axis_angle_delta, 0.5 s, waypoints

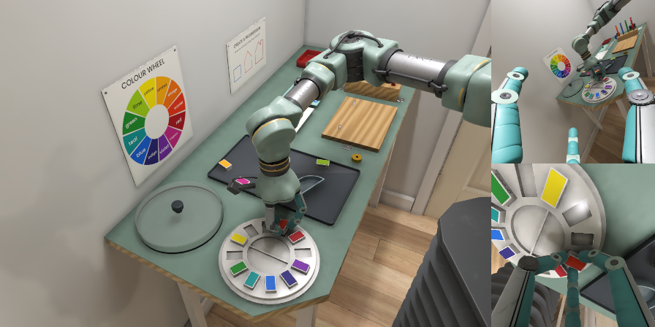R 429 -278 834, -9 15 -99, -48 -88 -9, 21, tips 0 -18 146, 16 9 146, -16 9 146. L 425 107 1051, 23 -97 -7, -97 -22 -4, 142, tips 0 82 147, 71 -41 147, -71 -41 147. Base. Camera 476 229 1460, 4 -75 -66, -100 0 -6

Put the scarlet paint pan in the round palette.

right position: -0.2 0.3 -0.5; rotation: -0.91 -0.41 0.00 10.2; gripper: 0.6; thumb: 0.0 0.5 -0.2; index: -1.1 -0.4 -0.5; middle: 1.2 -0.3 -0.5
left position: 0.0 0.0 0.0; rotation: 0.62 0.78 0.03 0.1
base: 0.0 0.0 0.0
